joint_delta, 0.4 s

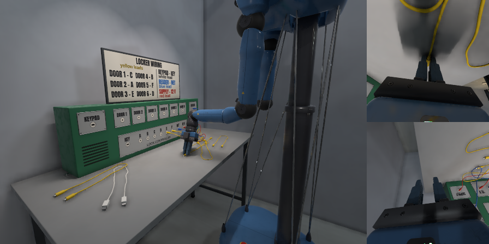R joints 56 -6 121 26 -102 -56, 353 -451 986, 47 7 -88, -14 99 0, 29. L joints -7 -5 91 -23 -90 98, 397 263 817, 0 39 -92, -100 -1 0, 11. Torso joints 780. Base. Camera -133 1027 1157, 57 -80 -17, -82 -58 -2

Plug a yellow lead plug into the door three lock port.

R501500500500500500500 L499499558494449480489 B500500500
